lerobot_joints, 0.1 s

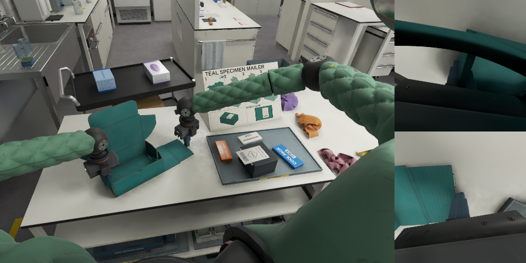R joints 83 26 -109 83 83 -65 37, 850 -68 14, 4 0 -100, 40 -92 2, 0. L joints 84 51 -111 101 80 -65 69, 748 302 25, 0 0 -100, 27 -96 0, 9. Torso joints 815. Base. Camera 43 235 774, 72 -31 -62, -39 -92 2
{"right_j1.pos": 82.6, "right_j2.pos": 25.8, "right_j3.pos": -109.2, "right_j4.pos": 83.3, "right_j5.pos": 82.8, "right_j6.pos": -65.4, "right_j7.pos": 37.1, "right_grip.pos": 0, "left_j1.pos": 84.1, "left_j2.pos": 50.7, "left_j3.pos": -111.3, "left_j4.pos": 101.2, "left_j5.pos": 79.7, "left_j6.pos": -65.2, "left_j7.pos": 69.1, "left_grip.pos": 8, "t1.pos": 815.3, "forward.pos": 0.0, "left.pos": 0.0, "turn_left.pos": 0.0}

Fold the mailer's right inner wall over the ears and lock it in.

{"right_j1.pos": 82.8, "right_j2.pos": 29.1, "right_j3.pos": -110.1, "right_j4.pos": 90.6, "right_j5.pos": 69.4, "right_j6.pos": -57.7, "right_j7.pos": 47.0, "right_grip.pos": 0, "left_j1.pos": 84.0, "left_j2.pos": 50.6, "left_j3.pos": -111.2, "left_j4.pos": 101.1, "left_j5.pos": 80.0, "left_j6.pos": -65.1, "left_j7.pos": 69.0, "left_grip.pos": 6, "t1.pos": 815.0, "forward.pos": 0.0, "left.pos": 0.1, "turn_left.pos": 0.0}
